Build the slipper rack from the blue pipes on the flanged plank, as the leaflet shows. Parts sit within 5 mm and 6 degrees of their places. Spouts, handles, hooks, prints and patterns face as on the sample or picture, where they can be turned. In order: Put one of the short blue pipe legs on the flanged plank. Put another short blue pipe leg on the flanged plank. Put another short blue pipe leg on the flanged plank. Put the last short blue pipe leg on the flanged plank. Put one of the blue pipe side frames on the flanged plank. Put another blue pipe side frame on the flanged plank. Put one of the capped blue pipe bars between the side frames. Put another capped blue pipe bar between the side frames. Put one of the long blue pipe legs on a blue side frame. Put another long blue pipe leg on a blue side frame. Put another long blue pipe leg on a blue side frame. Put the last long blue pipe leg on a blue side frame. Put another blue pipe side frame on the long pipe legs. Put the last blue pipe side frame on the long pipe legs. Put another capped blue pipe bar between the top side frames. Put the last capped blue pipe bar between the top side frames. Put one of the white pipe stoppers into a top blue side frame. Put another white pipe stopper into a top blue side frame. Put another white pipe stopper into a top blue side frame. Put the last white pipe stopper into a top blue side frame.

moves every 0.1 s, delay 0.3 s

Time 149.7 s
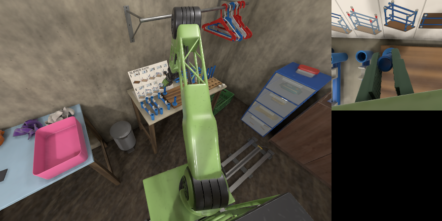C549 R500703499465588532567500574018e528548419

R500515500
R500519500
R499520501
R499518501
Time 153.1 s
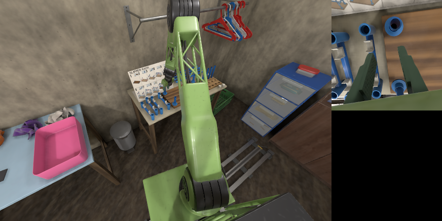C549 R505699483486597519577499564039e523539413

R492517477491506494500
R495515485493504495500
R498510492495503497500
R499505497
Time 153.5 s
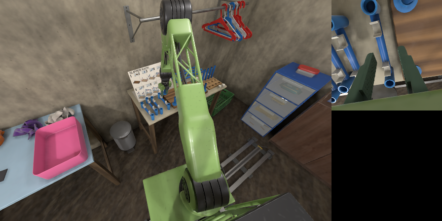C549 R501706472497600506583500556039e516541413

hold
R500500500
hold
R500502500
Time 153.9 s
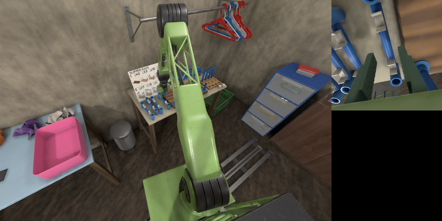C549 R501710469500600500585500553039e512545415

R500506500
R500513499
R500522499
R500529499
R500531500
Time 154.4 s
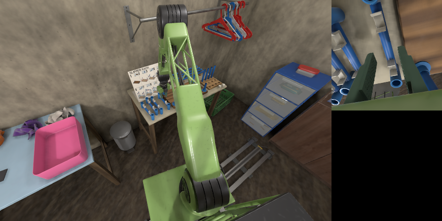C549 R501712469500600500585500553039e512545415

R500527500
R500519500
R500511500
R500504500
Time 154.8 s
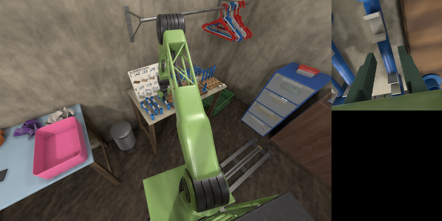C549 R501724468500600500585500553039e511554420

R500501500
R500500500500499500462
hold
hold
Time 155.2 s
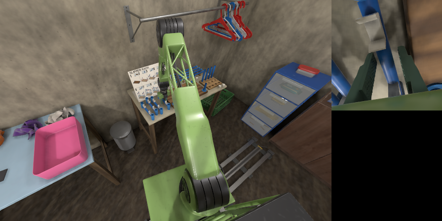C549 R501728468500600500585500553039e510559423

hold
hold
hold
hold
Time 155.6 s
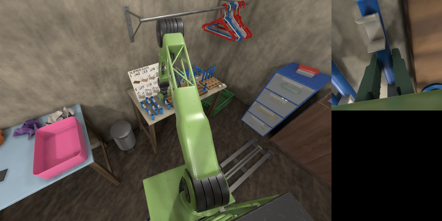C549 R501728468500600500584500554019e510559423

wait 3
R500499500
R500495500
R500488500
R500476500
R500464500
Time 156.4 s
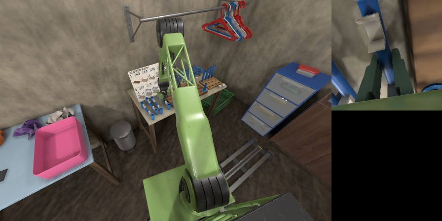C549 R501728468500600500584500554019e510559423

R502454501
R504449502
R510452505
R517460509
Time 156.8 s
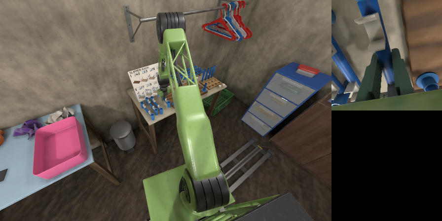C549 R501718468500600500584500554019e511551419

R524473515
R528484520
R523496517
R515504510
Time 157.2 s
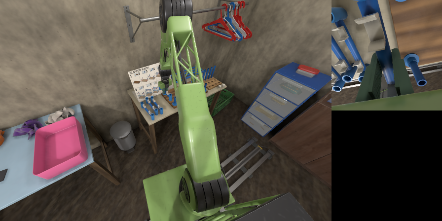C549 R505698471500600500584500554019e516537410

R506505505
hold
hold
hold
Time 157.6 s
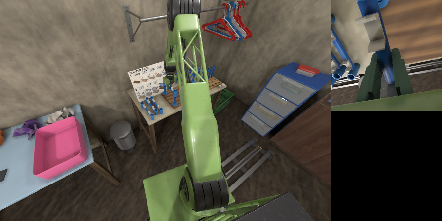C549 R514695477500600500584500554019e523537411

hold
hold
hold
R501500500
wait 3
R499504500499499501500
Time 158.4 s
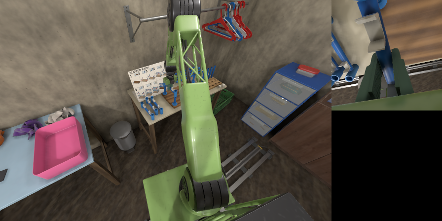C549 R515696478500600500584500554019e524537412

R499508500
R500511501
R500510500
R500512500
R500516500
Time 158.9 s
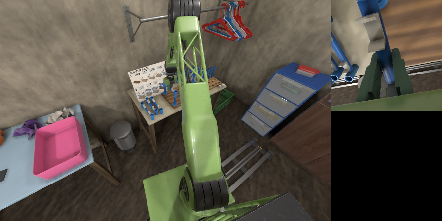C549 R515697477499600499584501555019e524539413

R500517500
R500515500
R500510500
hold
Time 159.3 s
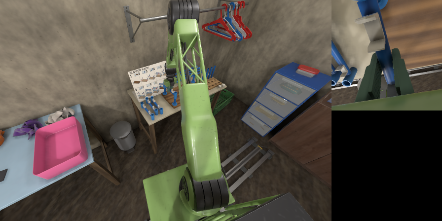C549 R515702478499600499584501555019e524542415

R500507500
R500505500
R500502500
R500500500
hold
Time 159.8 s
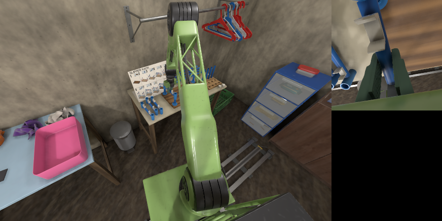C549 R515704478499600500584501554019e523543416

hold
R500500500500500500519
hold
hold
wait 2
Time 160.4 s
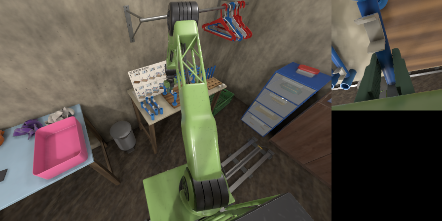C549 R515704478499600500584501554025e524543416

hold
R500497500
R501491500
R499482498
R494474495
R487474490
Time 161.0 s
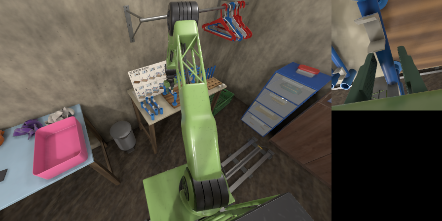C549 R515703478499600499584501554038e524543416

R479482483
R470495476
R463506472
R462516471
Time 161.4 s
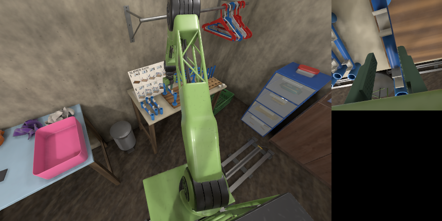C549 R512694476499600500584501554038e522536410

R463524473
R467528477500501500500
R470529482
R478525487
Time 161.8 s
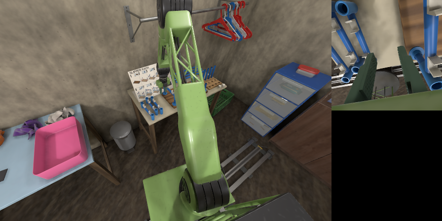C549 R498695464499600500584501554038e512533406

R487518492
R494510496
hold
hold
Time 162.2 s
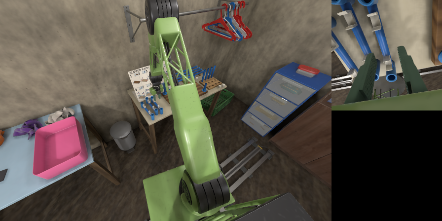C549 R485707456500600500584500554038e501539408

hold
hold
R501505500
R501511500
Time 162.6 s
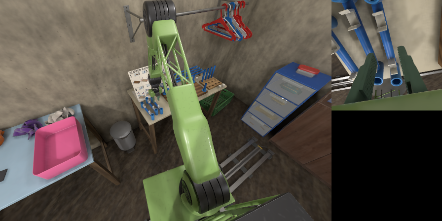C549 R484710455500600500584501554038e499541409

R501520500
R500527500500501499500
R500530500
R500530500500500500500
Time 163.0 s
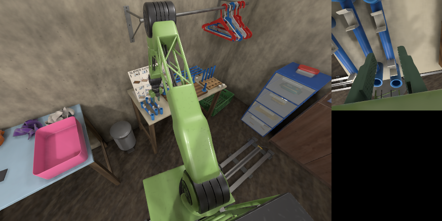C549 R484712455499600500584501554038e499543410

R501522500
R500514500
R499506500
R500502500
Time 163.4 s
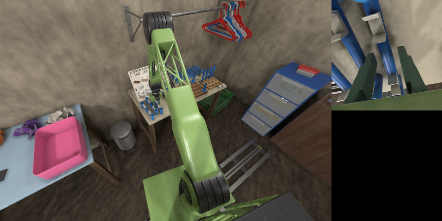C549 R484724455500600499585500553038e496553416

hold
R500500500500500500462
R500500500
R500500500
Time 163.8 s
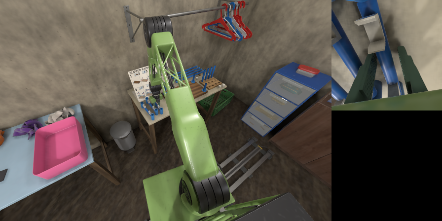C549 R484728455500600500585500553038e496556417

hold
hold
hold
hold
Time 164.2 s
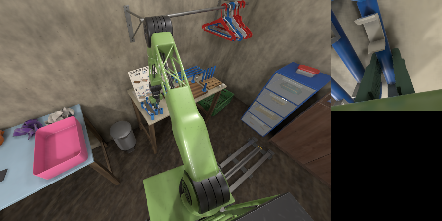C549 R484728455500600500585500553020e496556418

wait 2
R500499500
R500498500
R500493500
R501486502
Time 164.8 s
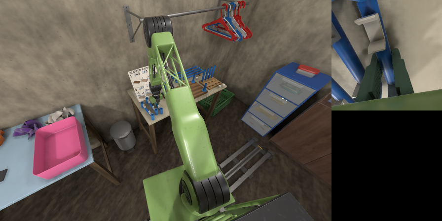C549 R484728455500600500585500553019e496556417

R505475508500499500500
R510465515500498500500
R515459522500497500500
R517458527500496500500
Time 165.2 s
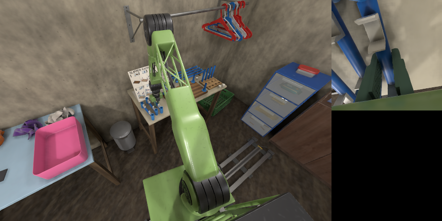C549 R484724455500600500585500553019e497553416

R518457529500496500500
R517455527500496500500
R517453525500496500500
R516454524500496500500
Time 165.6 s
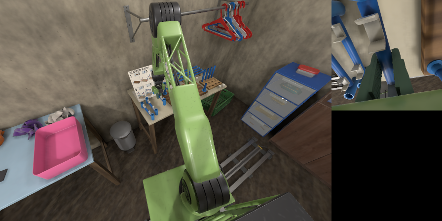C549 R491706465500600500582500558019e504543412

R513461525500497500500
R510471525500497499500
R507485519500497499500
R504495512
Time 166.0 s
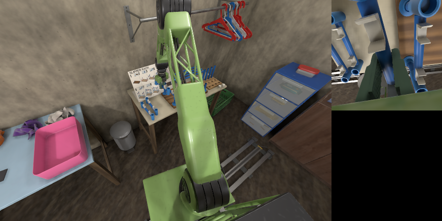C549 R498686477500600500578501562019e513533407

hold
R500501502
hold
hold
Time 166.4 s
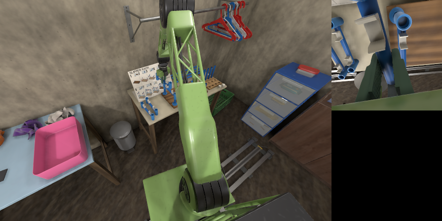C549 R500680484501600499576500565019e516532406

B501499500
B502494498
R500500500 B503484495
B506472492
B510461490
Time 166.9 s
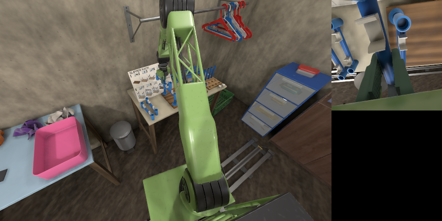C549 R500680484501600500576500565019e516533407

B512453488
B513446486
B515441484
B518438483
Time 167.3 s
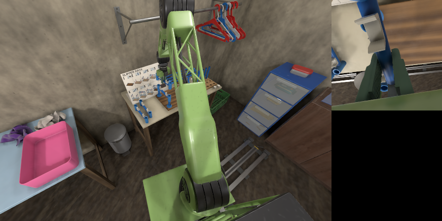C549 R500681484501600500576500565019e513533405

B519438483
B518439483
B518443484
B517449486
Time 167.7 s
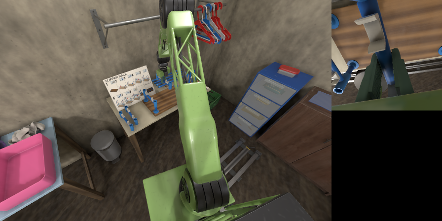C549 R500681484500600500576500565019e512533404

B515457488
B512466490
B509476493
B505487496
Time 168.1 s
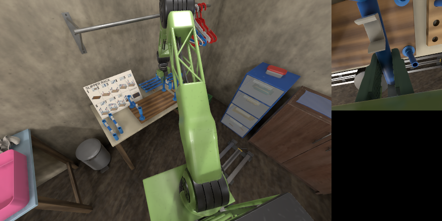C549 R500681484500600499576500565019e513533405

hold
hold
hold
hold
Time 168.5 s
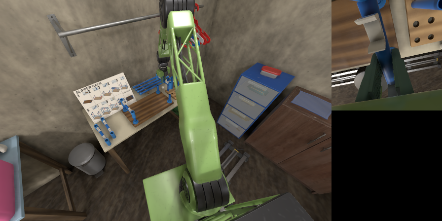C549 R500681484500600499576500565019e515533406

hold
hold
R500505500
R500512500
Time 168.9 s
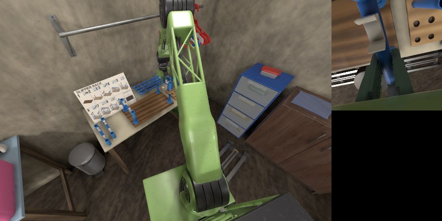C549 R500680484501600500576500565019e516533407

R499523500
R499529500
R499529500500499501500
R499524500
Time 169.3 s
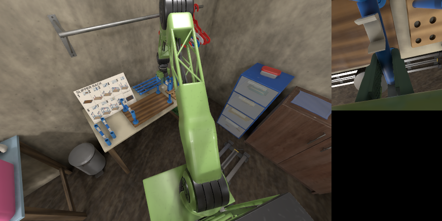C549 R500684484501600499576500565019e515534408

R500517500
R500513499
R500511500
R500511500
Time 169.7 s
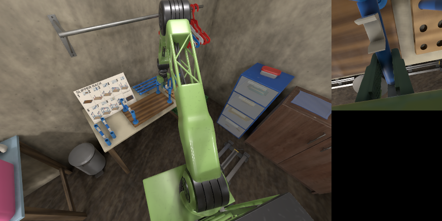C549 R500696484500600499576501565019e514541413

R500513500
R500515500
R500515500
R500513500
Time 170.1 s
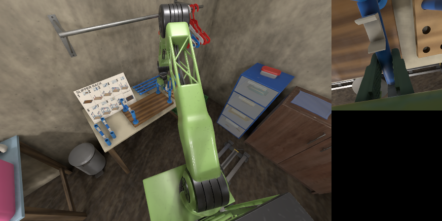C549 R500700484500600500576501565019e514545415

R500509500
hold
R500507500
R500504500
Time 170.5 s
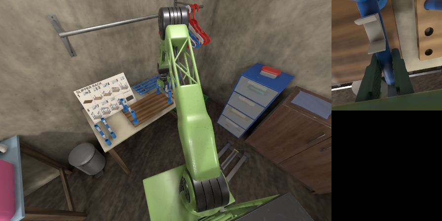C549 R500704484500600500576501565019e514548417

R500502500
R500500500
hold
hold
R500500500500500500519
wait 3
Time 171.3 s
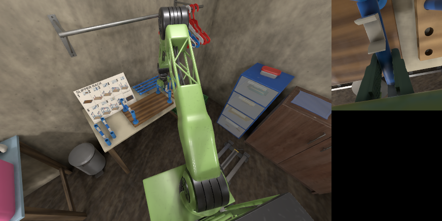C549 R500704484500600500576501565019e514547417

R500497500500501500500
R501493500500502500500
R501484501500505500500
R500475502500509500500
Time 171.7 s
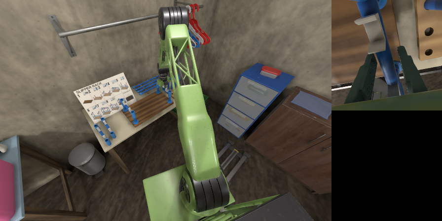C549 R500704484500600500576501565038e514547417

R499468504500513500500
R497466508500517500500
R495472513500519500494
R494480518500519500500
